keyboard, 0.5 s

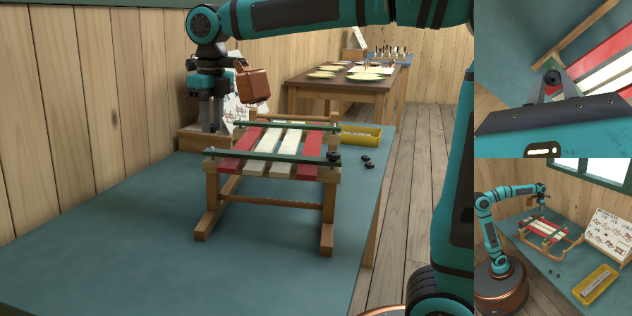R -58 241 932, 0 100 0, 64 0 77, 31. Camera 482, 0 33 95, 100 0 0

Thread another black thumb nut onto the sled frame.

> f18 x10
